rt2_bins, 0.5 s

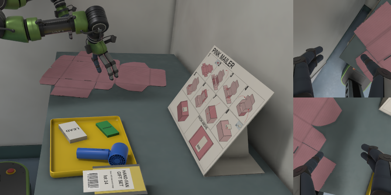R 564 -169 110, 33 -3 -94, 30 -94 14, 95, tips 0 -56 145, 12 55 147, -12 55 147. L 476 442 110, 14 20 -97, 37 -92 -13, 95, tips 0 56 146, 12 -56 146, -12 -56 146. Base. Camera 283 -1356 584, 33 84 -43, 94 -32 9

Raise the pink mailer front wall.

0 128 127 128 128 128 128 63 128 128 128 128 128 128 128 128 128 128 127 129 128 128 128 63 128 128 128 128 128 128 128 128 128 130 137 127
